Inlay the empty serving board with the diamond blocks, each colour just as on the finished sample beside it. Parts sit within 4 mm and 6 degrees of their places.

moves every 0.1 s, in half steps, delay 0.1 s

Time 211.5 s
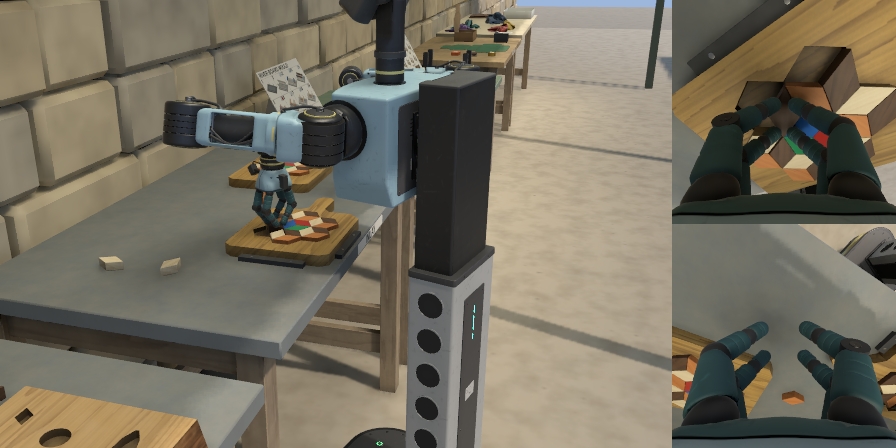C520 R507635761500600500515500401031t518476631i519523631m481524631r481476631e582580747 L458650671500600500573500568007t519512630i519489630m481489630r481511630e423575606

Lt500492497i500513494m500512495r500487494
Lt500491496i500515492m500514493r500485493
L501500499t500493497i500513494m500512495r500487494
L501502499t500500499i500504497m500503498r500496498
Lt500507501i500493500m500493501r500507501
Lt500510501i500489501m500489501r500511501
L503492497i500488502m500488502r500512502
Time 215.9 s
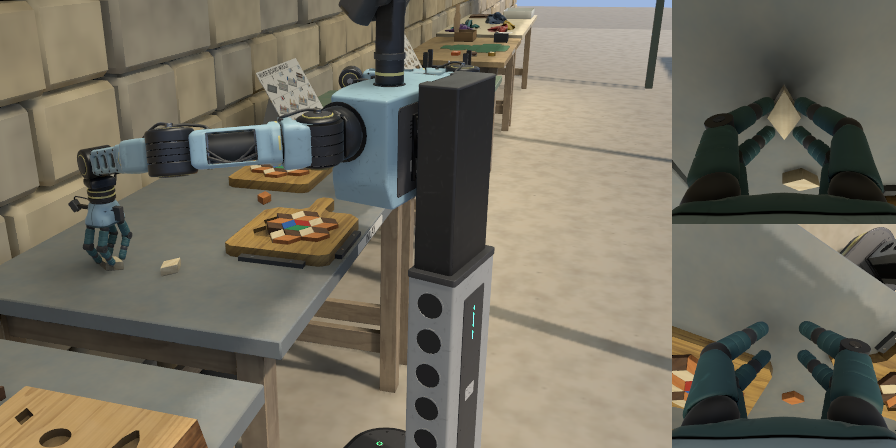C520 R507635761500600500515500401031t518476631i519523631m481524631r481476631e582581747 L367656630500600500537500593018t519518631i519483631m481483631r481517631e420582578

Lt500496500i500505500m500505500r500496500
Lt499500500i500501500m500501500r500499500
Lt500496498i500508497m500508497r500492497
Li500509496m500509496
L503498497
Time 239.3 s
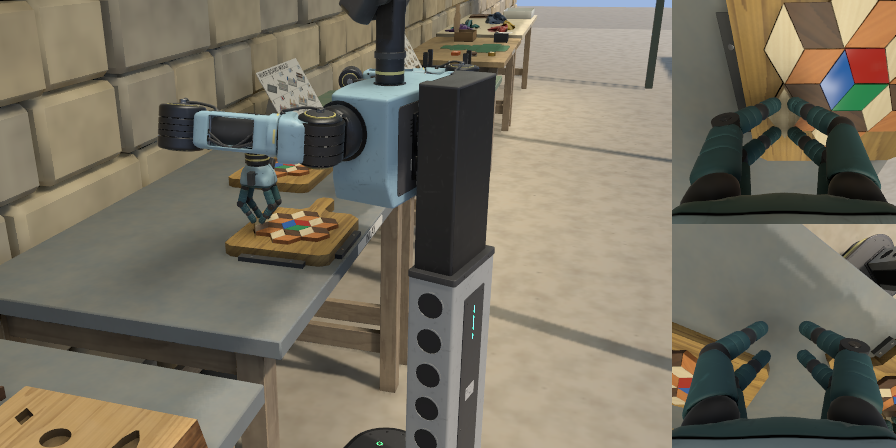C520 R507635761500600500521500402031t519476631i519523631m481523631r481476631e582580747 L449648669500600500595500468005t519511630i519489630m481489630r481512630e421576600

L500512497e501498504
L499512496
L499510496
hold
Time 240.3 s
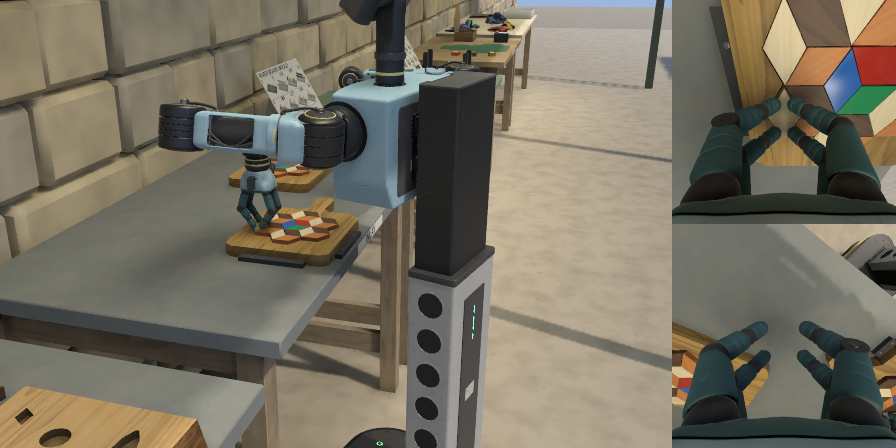C520 R507635761500600500521500402031t519476631i519523631m481523631r481476631e582581747 L449650669500600500595500468006t519511630i519489630m481489630r481512630e421576600

L500486497t500521502i500477502m500477502r500521502
L500472497i500482501
L496452490
L488434478
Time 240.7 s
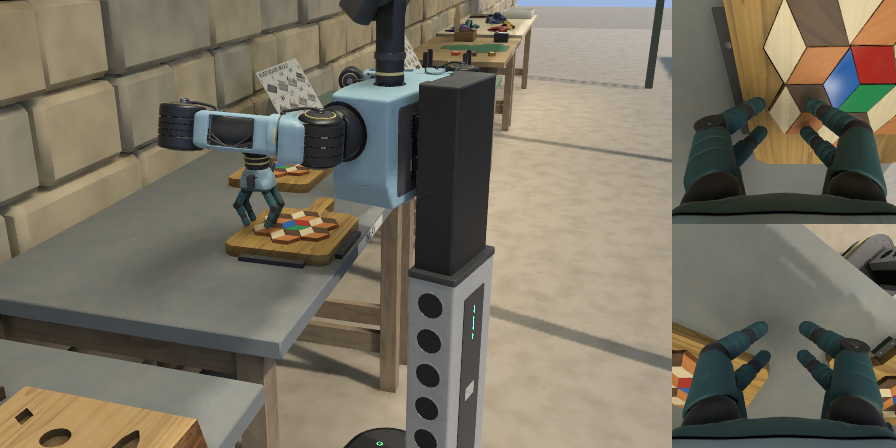C520 R507635761500600500521500402031t519476631i519523631m481523631r481476631e582581747 L449648669500600500595500468046t519532631i519469631m481469631r481531631e421574599

L469420453500498500500m500499500
L454412428
L440410411500498500500
L436412404
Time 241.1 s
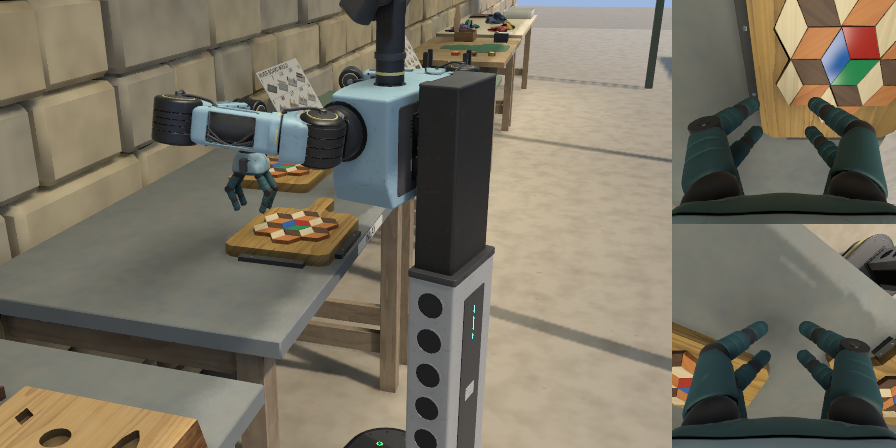C520 R507635761500600499521499402031t519476631i519523631m481523631r481476631e582581747 L443634661500600500595501468050t519533632i519467631m481467631r481533631e421569585

L433426398499498499500
L429446394e525492385
L424468388497498500500
L424486385497498500500
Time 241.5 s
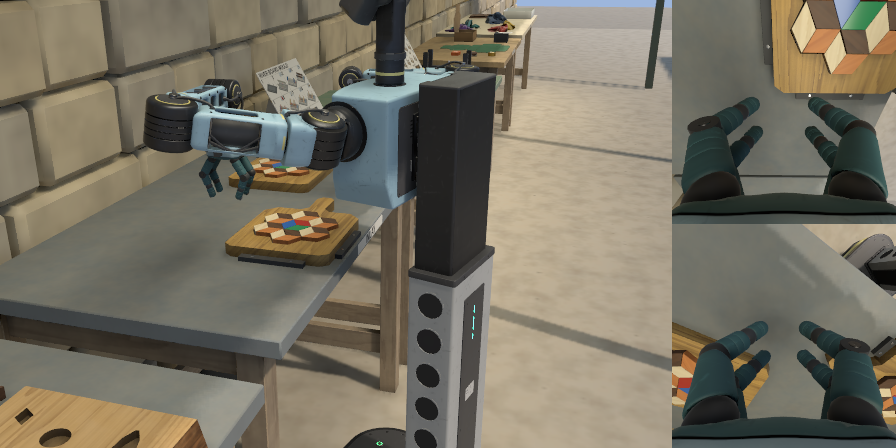C520 R507635761500600499521499402031t519476631i519523631m481523631r481476631e582580747 L431622643500600501595500469050t519533632i519467631m481467631r481533631e425567564

L428496389
L435502399497498500500
L448502420499498501500
L462502442499498501500
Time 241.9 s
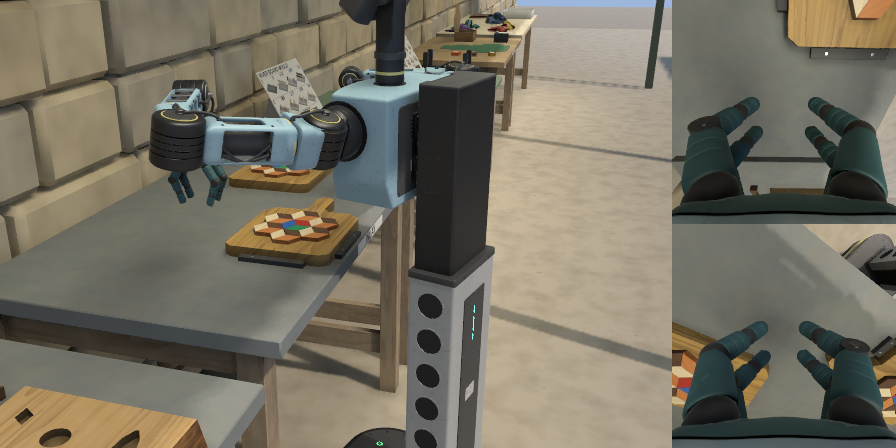C520 R507635761500600500521500402031t519476631i519523631m481523631r481476631e582580747 L419621625501600501595500470050t519533632i519467631m481467631r481533631e432572548

L478500466
hold
hold
hold
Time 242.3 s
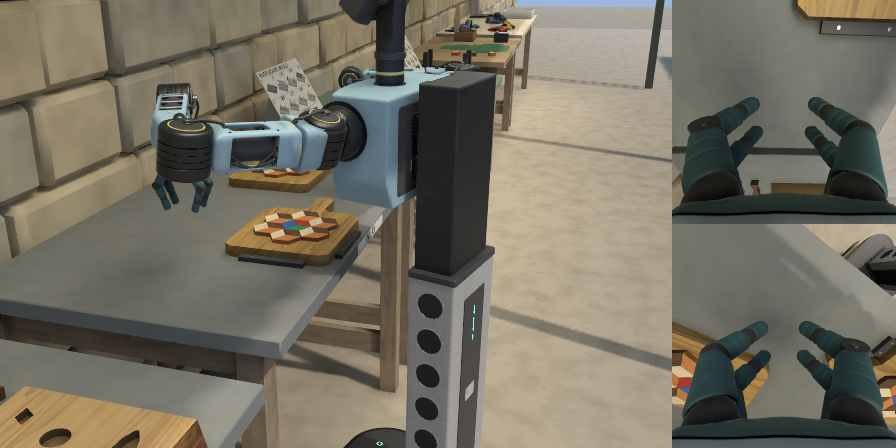C520 R507635761500600500521500402031t519476631i519523631m481523631r481476631e582580747 L415621620500600500596500471050t519533632i519467631m481467631r481533631e434573545

hold
hold
hold
hold
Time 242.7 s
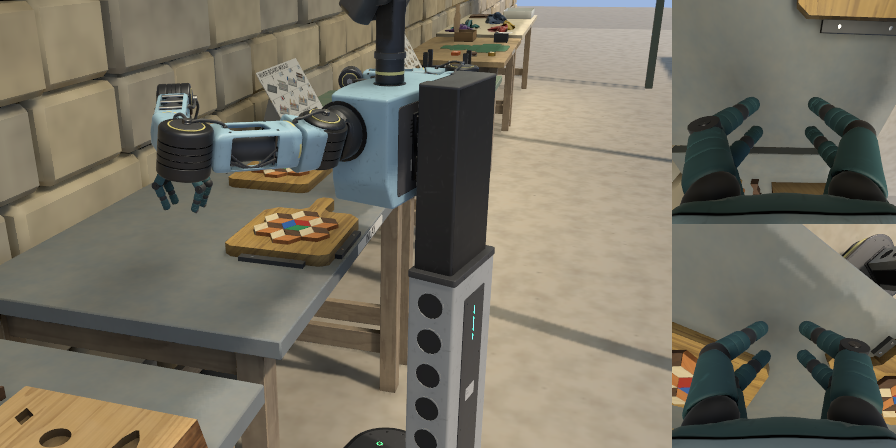C520 R507635761500600500521500402031t519476631i519523631m481523631r481476631e582580747 L415621620500600500596500471050t519533632i519467631m481467631r481533631e434573546

hold
hold
hold
hold
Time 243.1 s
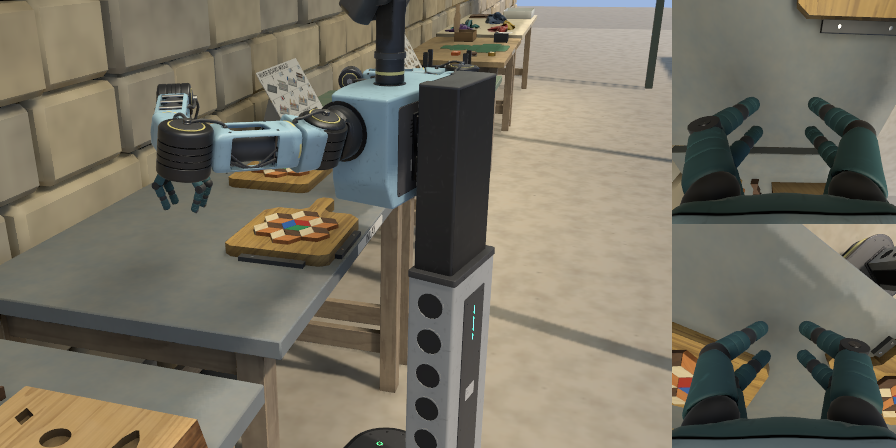C520 R507635761500600500521500402031t519476631i519523631m481523631r481476631e582580747 L415621620500600500596500471050t519533632i519467631m481467631r481533631e433573546

done
